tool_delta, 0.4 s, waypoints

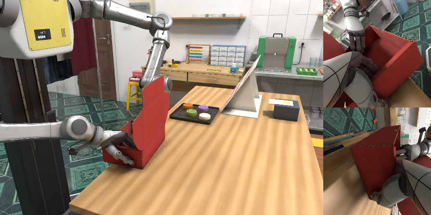R -111 487 758, 68 68 -26, 34 3 94, 4, tips 17 43 133, 24 63 134, 7 63 134, -12 62 132. L -47 496 956, 9 100 -4, 46 0 89, 65, tips 12 -10 134, 25 -91 136, 6 -91 135, -12 -92 131. Base. Camera 1366, -1 35 94, 100 1 0

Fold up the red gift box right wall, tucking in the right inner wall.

R500502500498500502496t505534482i498484493m499492496r500494497 L503504510496500501499t500500500i502502500m500498500r500500500 B500500500
